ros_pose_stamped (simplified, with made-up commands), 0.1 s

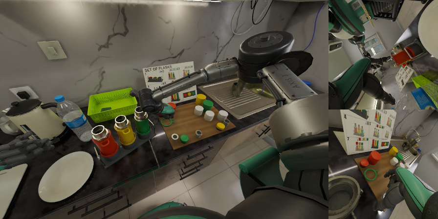R 453 -179 135, 2 2 -100, 46 -89 -1, 61, tips 15 -5 124, 15 98 125, 6 44 74, -10 40 66, -22 39 60. L 440 272 230, 69 -70 -20, 71 70 -1, 96, tips 15 12 123, 22 -105 124, 4 -106 125, -13 -107 121, -28 -105 102. Base. Head -23 40. Camera 93 -34 554, 68 -30 -67, -39 -92 1
right_pose: {position: {x: 0.4527, y: -0.1790, z: 0.1346}, orientation: {x: -0.972, y: -0.235, z: -0.011, w: 0.006}}
right_gripper: {position: 0.0607}
right_thumb: {thumb_x: 0.0148, thumb_y: -0.0048, thumb_z: 0.1244}
right_index: {index_x: 0.0149, index_y: 0.0980, index_z: 0.1253}
right_middle: {middle_x: 0.0063, middle_y: 0.0437, middle_z: 0.0741}
right_ring: {ring_x: -0.0099, ring_y: 0.0401, ring_z: 0.0660}
right_little: {little_x: -0.0216, little_y: 0.0394, little_z: 0.0595}
left_pose: {position: {x: 0.4395, y: 0.2723, z: 0.2295}, orientation: {x: 0.296, y: 0.717, z: -0.244, w: 0.582}}
left_gripper: {position: 0.0960}
left_thumb: {thumb_x: 0.0151, thumb_y: 0.0120, thumb_z: 0.1227}
left_index: {index_x: 0.0216, index_y: -0.1053, index_z: 0.1239}
left_middle: {middle_x: 0.0040, middle_y: -0.1065, middle_z: 0.1252}
left_ring: {ring_x: -0.0129, ring_y: -0.1072, ring_z: 0.1215}
left_little: {little_x: -0.0283, little_y: -0.1045, little_z: 0.1021}
base: {forward: 0.0000, left: 0.0000, turn_left: 0.000}
head: {pan: -0.396, tilt: 0.699}

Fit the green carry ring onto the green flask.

right_pose: {position: {x: 0.4854, y: -0.2049, z: 0.1193}, orientation: {x: -0.971, y: -0.239, z: -0.009, w: 0.003}}
right_gripper: {position: 0.0604}
right_thumb: {thumb_x: 0.0148, thumb_y: -0.0049, thumb_z: 0.1243}
right_index: {index_x: 0.0150, index_y: 0.0980, index_z: 0.1251}
right_middle: {middle_x: 0.0063, middle_y: 0.0435, middle_z: 0.0741}
right_ring: {ring_x: -0.0099, ring_y: 0.0401, ring_z: 0.0659}
right_little: {little_x: -0.0214, little_y: 0.0394, little_z: 0.0596}
left_pose: {position: {x: 0.4400, y: 0.2729, z: 0.2300}, orientation: {x: 0.296, y: 0.717, z: -0.245, w: 0.582}}
left_thumb: {thumb_x: 0.0152, thumb_y: 0.0127, thumb_z: 0.1227}
left_index: {index_x: 0.0212, index_y: -0.1056, index_z: 0.1240}
left_middle: {middle_x: 0.0038, middle_y: -0.1064, middle_z: 0.1253}
left_little: {little_x: -0.0286, little_y: -0.1047, little_z: 0.1024}
base: {forward: 0.0000, left: 0.0001, turn_left: 0.000}
